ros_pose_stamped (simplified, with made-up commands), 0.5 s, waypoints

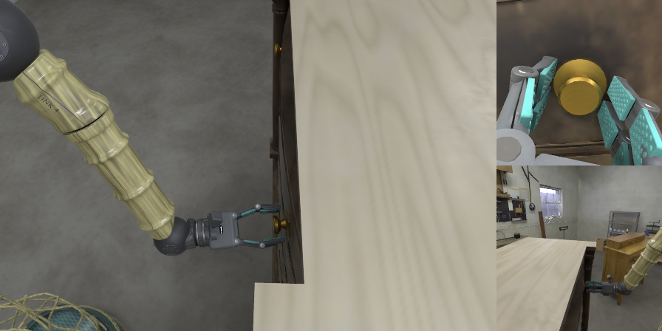R 597 -760 84, 51 -86 1, -80 -47 -38, 57. Camera 288 -892 772, 51 30 -81, 43 -90 -6
pose: {position: {x: 0.5970, y: -0.7603, z: 0.0844}, orientation: {x: 0.533, y: -0.459, z: 0.673, w: 0.228}}
gripper: {position: 0.0571}

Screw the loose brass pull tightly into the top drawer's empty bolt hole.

pose: {position: {x: 0.5972, y: -0.7614, z: 0.0818}, orientation: {x: 0.673, y: -0.204, z: 0.523, w: 0.481}}
